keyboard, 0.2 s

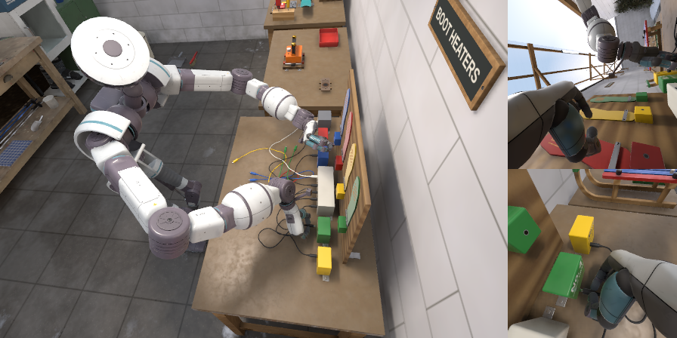R 107 1100 542, 49 83 27, -20 41 -89, 0, tips 25 43 133, 27 68 136, 8 56 78. L 218 871 769, 72 6 -70, 55 57 61, 11, tips 24 -36 133, 26 -80 136, 9 -54 93. Base. Camera 1127, -9 78 62, 99 11 0

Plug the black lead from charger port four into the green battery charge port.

R> d6 s1
